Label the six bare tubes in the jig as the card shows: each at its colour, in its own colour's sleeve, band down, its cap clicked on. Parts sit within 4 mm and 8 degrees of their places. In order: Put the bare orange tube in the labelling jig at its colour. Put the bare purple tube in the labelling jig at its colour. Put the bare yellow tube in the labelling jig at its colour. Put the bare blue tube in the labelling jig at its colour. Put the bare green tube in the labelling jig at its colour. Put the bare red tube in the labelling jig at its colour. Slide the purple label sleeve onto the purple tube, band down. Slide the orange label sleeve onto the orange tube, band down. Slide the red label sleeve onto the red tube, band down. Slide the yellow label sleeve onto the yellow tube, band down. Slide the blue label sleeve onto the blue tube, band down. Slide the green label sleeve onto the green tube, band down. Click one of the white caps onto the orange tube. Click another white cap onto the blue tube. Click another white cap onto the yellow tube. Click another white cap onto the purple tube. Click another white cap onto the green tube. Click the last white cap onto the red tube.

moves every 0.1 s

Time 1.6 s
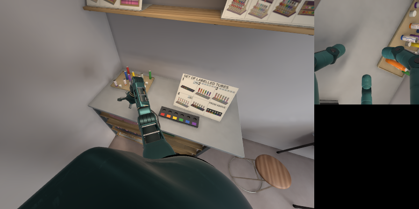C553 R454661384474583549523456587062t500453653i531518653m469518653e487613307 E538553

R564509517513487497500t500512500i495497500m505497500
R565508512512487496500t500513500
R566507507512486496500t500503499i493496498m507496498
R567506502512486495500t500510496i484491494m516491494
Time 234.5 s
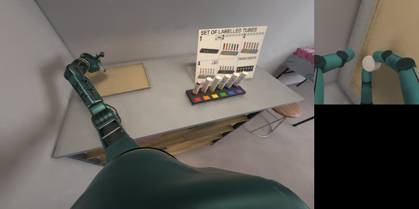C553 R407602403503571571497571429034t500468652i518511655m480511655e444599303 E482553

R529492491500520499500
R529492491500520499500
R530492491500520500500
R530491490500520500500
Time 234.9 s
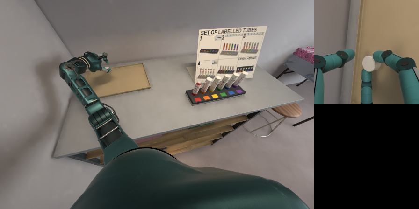C553 R420598399522571567478571433034t500468652i518511655m480511655e442597303 E482553

R531491490500520499500
R531491490499520499500
R532492490499520499500
R533491490500520500500
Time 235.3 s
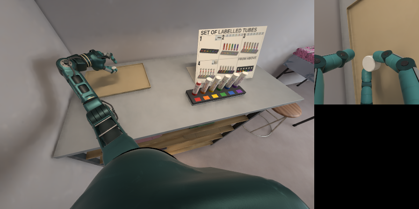C553 R433595394540571558460571442034t500468652i518511655m480511655e442593304 E482553

R535491489500519500500
R536490489500519500500
R536490489499520499500
R537490489499520499500
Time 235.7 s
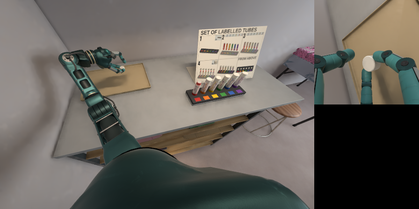C553 R448591389554571545445571455034t500468652i518511655m480511655e444589308 E482553

R539489488500520500500
R540489488500519500500
R542489487500519500500
R544488487499519499500
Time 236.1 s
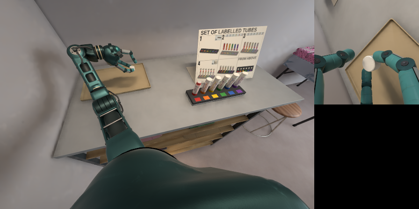C553 R465586383565571528435571472034t500468652i518511655m480511655e449587312 E482553

R545487486499520500500
R548487486500520500500
R550487485500519500500
R551487485500518499500
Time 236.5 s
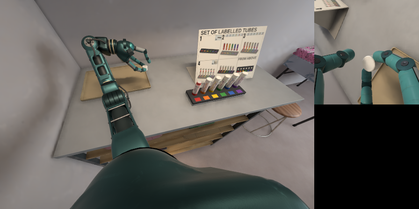C553 R485581377570571510430570490034t500468652i518511655m480511655e457585318 E482553

R552486484500518499500
R552486484499517500500
R552486484499515500500
R552486484500513500500
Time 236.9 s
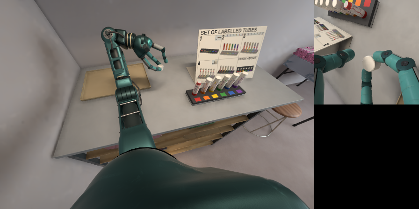C553 R506575369570571492429570507034t500468652i518511655m480511655e469584323 E482553

R552486483500512499500
R552486484500511499500
R552486484500510499500
R553487483500509500500
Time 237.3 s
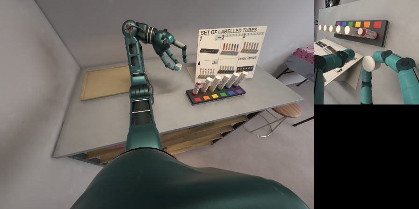C553 R528570362568571482432571518034t500468652i518511655m480511655e483584326 E482553

R552491483500507500500
R550501484500505499500
R545513486500504499500
R532525490
